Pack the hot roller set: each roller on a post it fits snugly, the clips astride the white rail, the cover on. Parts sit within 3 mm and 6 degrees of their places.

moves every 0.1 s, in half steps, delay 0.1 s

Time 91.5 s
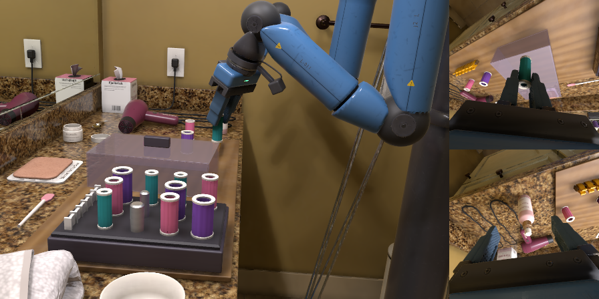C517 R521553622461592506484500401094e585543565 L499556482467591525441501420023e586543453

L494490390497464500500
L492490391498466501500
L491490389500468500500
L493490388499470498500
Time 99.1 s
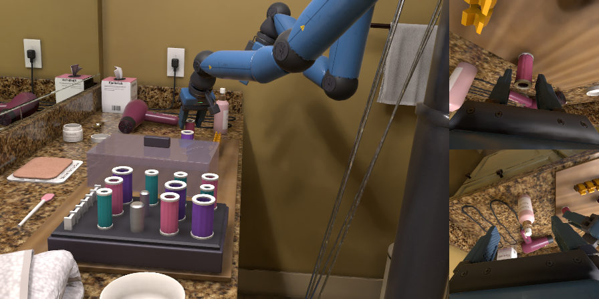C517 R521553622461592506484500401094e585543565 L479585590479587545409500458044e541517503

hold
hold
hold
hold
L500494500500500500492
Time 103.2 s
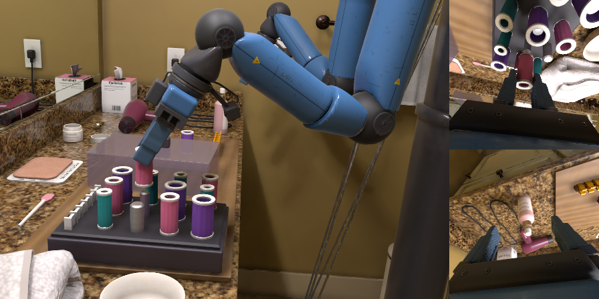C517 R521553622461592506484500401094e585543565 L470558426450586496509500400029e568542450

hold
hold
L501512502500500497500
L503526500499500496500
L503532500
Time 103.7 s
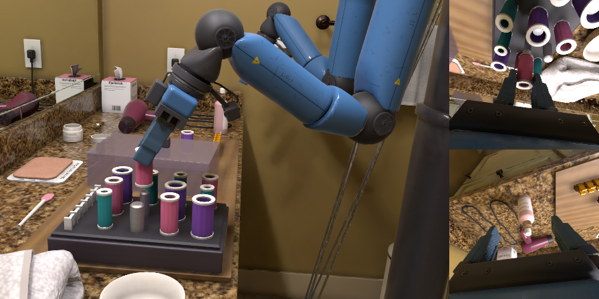C517 R521553622461592506484500401094e585543565 L470560426451587496509500400029e568542450

L500534500
L500538500
L501538502
L501534502
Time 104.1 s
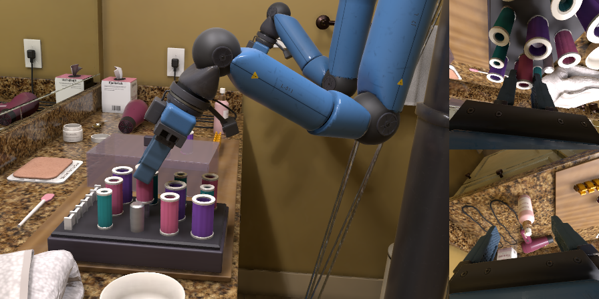C517 R521553622461592506484500401094e585543565 L470568426452587495509500400029e571542451

L500526500500500500510
L502514499500500500507
L503504500
hold
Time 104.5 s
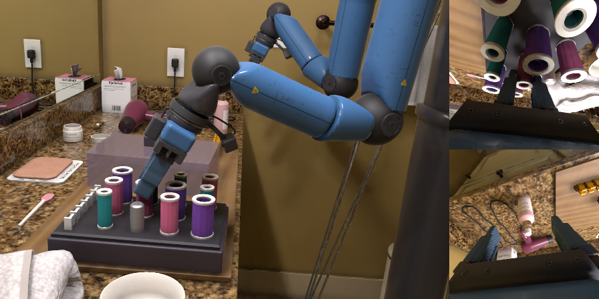C517 R521553622461592506484500401094e585543565 L470573426452587495509499400030e572542451

hold
hold
L499494498
L499470498
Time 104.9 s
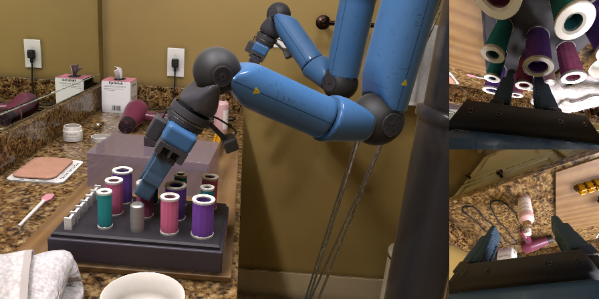C517 R521553622461592506484500401094e585543565 L470573426452587495509499400036e572542451

L499448506
L503446532500504497500
L503458561500508497514
L505476584499512496500
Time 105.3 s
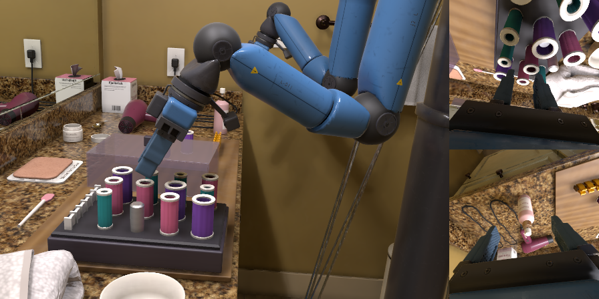C517 R521553622461592507484500401094e585543565 L470562433452588497506499400036e570542452

L506490600501514494500
L507500608501514494500
L508506606500516493500
L508508606501518492500
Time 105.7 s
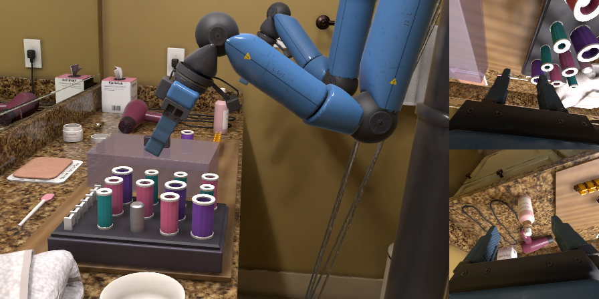C517 R521553622461592507484500401094e585543565 L472562455456590501495499400050e570542454

L505508606501518492500
L507510608500518493500
L508510606500518493500
L508510606500520493500
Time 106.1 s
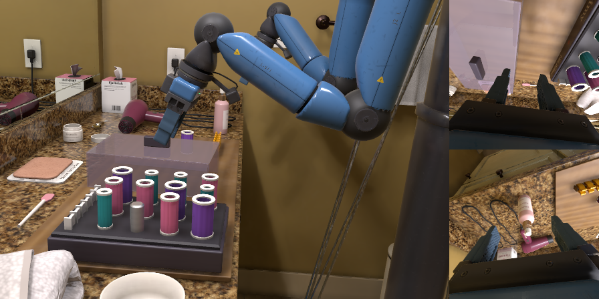C517 R521553622461592507484500401094e585543565 L474564479462592506482499402050e567542458

L508508606500520493500
L508508606499520491500
L507508605499520491500
L507508605499518491500
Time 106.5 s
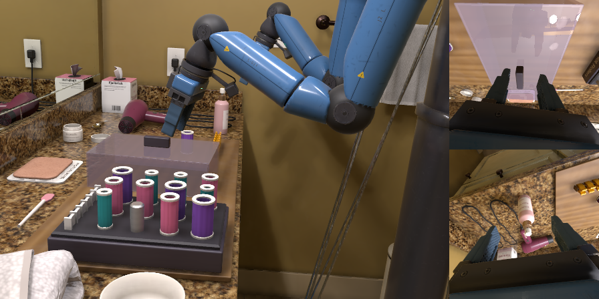C517 R521553622461592507484500401094e585543565 L475566502469595510467499406050e560540464

L507508605499518491500
L507508605500518493500
L509508604498518494500
L510508605498518494500
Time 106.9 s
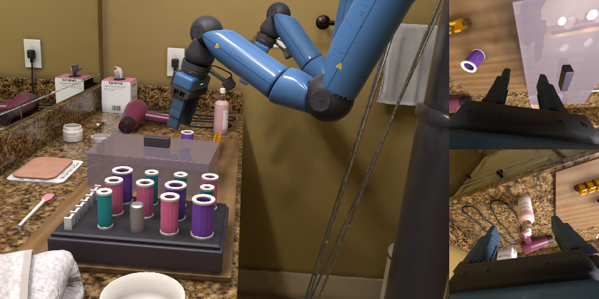C517 R521553622461592507484500401094e585543565 L477568525476596512455499411050e553536474

L507510605498516494500
L506514603498514494500
L507518598499512496500
L506524579499510498500
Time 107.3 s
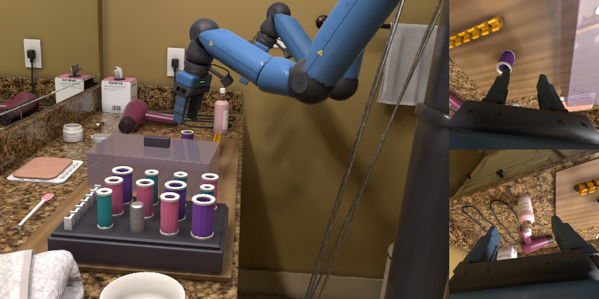C517 R521553622461592507484500401094e585543565 L479571548482598512445500416050e546529487

L505528553499506498500
L502518523
L499504506
hold
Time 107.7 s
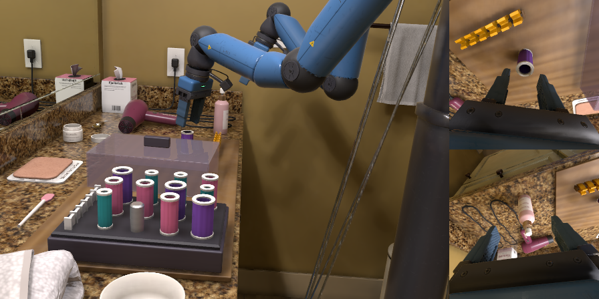C517 R521553622461592506484500401094e585543565 L479575555483598512443500418050e545526491

hold
hold
hold
L500516500500502500500
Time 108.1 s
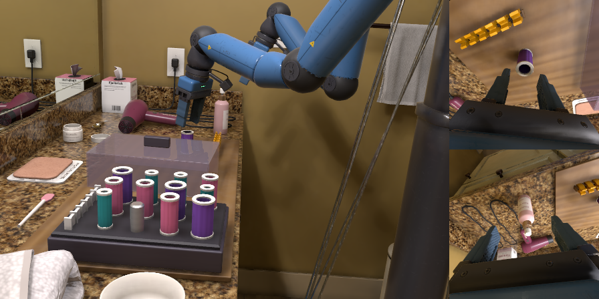C517 R521553622461592506484500401094e585543565 L479575555483598512443500418050e545526491

L502532499
L502536499
L500530500
L500526500
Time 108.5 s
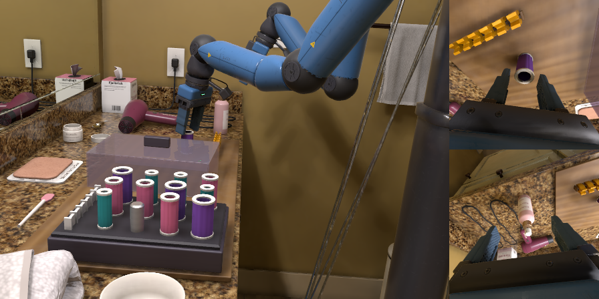C517 R521553622461592506484500401094e585543565 L479582555483598512442500418050e545527491

L500522500
L500512500
hold
hold
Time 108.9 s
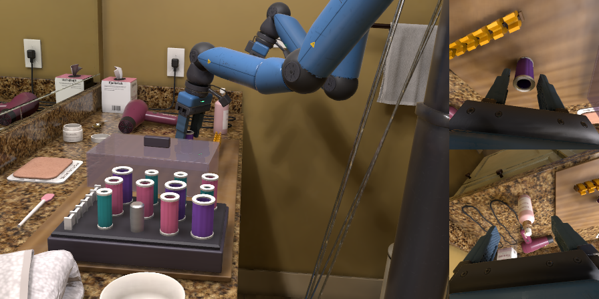C517 R521553622461592506484500401094e585543565 L479585555483598512442500418050e545527491

L502498499500500500478
hold
L500500500
hold
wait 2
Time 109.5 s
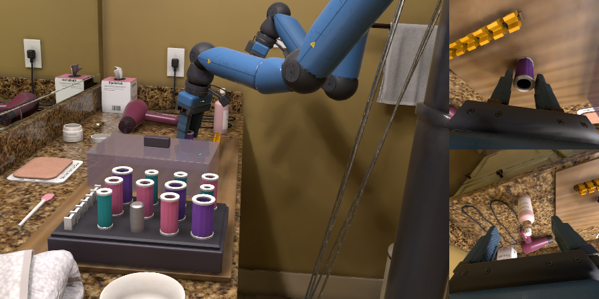C517 R521553622461592506484500401094e585543565 L479585555483598512442500418035e545527491

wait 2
L502494499500500500492
L499468496500496500500
L499440491500492500500
L497420475500486500500
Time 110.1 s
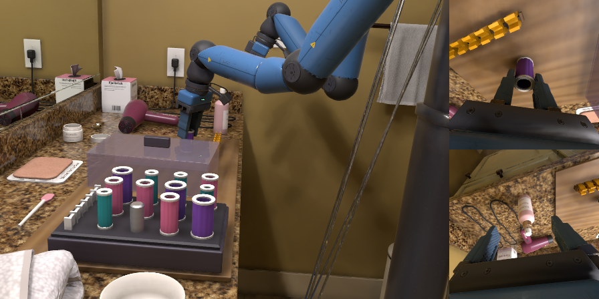C517 R521553622461592506484500401094e585543565 L479581555483598512444500417035e545527491

L497414453500480500500
L495424430500478500500
L495440413499476498500
L493456402499474498500
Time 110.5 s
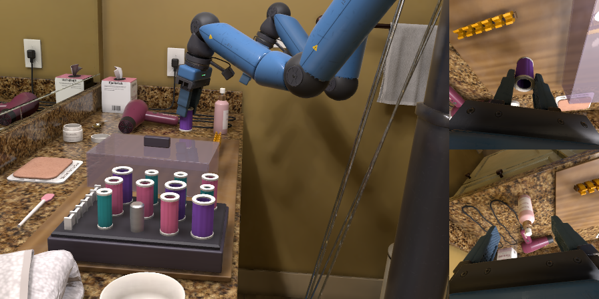C517 R521553622461592506484500401094e585543565 L479564543481598510457500410035e546530485

L491470396500472500500
L492482394500470500500
L492488394501470502500
L491490392502470506500
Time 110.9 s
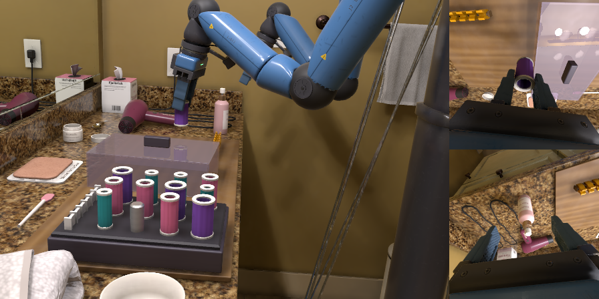C517 R521553622461592506484500401094e585543565 L477557521479598506477501403035e549534475

L491490392503468508500
L492488394502468506500
L492488394502468506500
L491490392502468506500
